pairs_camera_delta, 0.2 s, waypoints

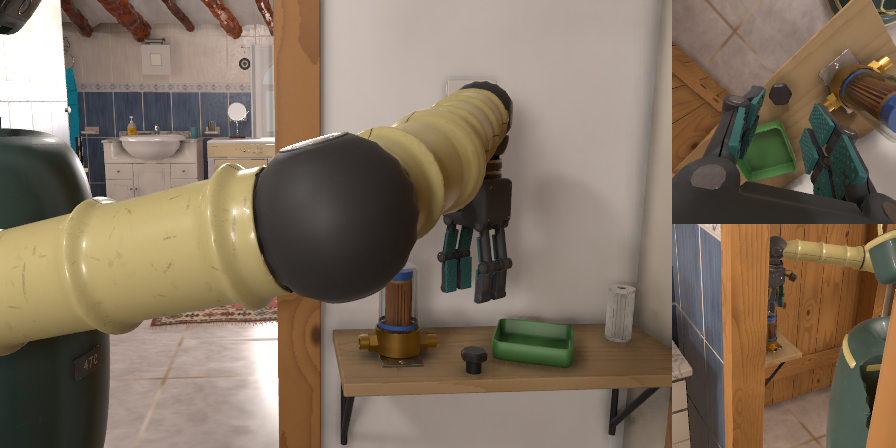R 190 82 914, 0 98 18, -58 -15 80, 50. Camera 1194, 0 -98 -18

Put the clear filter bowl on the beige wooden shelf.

position x=-18 y=-51 z=+3 rotation rx=-0.5 ry=+6.9 rz=+1.3 grip=+24
